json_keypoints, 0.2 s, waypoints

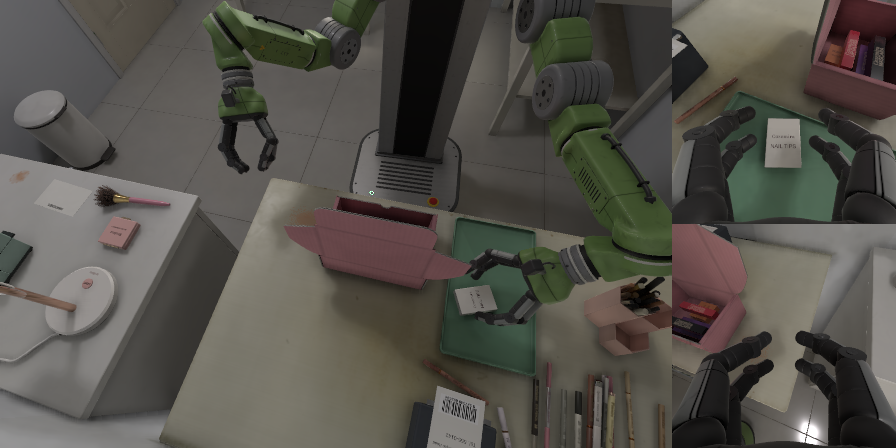R 527 -319 154, 72 23 -66, 31 -95 0, 26, tips 18 -21 147, 18 21 146, -18 21 146, -18 -21 146. L 680 163 62, 24 -68 -69, -94 -33 0, 70, tips 18 46 147, 18 -40 147, -18 -41 147, -18 39 147. Base. Camera 888 -16 691, -43 -17 -89, -22 97 -8
{"right": {"points": [441.3, -346.9, 233.1, 520.3, -297.7, 154.0, 534.3, -341.2, 154.1], "thumb": [18.4, -20.9, 146.9], "index": [18.4, 20.8, 146.3], "middle": [-18.4, 20.9, 146.3], "ring": [-18.4, -20.9, 146.3]}, "left": {"points": [651.4, 244.8, 145.6, 637.3, 148.4, 62.2, 722.4, 178.2, 62.2], "thumb": [18.4, 46.1, 146.8], "index": [18.4, -40.0, 146.9], "middle": [-18.4, -41.0, 146.7], "ring": [-18.4, 39.3, 146.7]}, "base": [0.0, 0.0, 0.000]}

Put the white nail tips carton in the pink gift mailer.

{"right": {"points": [441.3, -346.9, 233.2, 520.2, -297.5, 154.1, 534.3, -341.3, 154.2], "thumb": [18.4, -21.0, 146.4], "index": [18.4, 21.2, 146.2], "middle": [-18.4, 21.3, 146.2], "ring": [-18.4, -21.2, 146.2]}, "left": {"points": [651.4, 244.5, 143.7, 640.4, 149.2, 60.3, 719.5, 176.9, 60.3], "thumb": [18.4, 42.1, 146.8], "index": [18.4, -39.1, 146.9], "middle": [-18.4, -40.0, 146.7], "ring": [-18.4, 38.3, 146.7]}, "base": [0.1, 0.1, 0.000]}
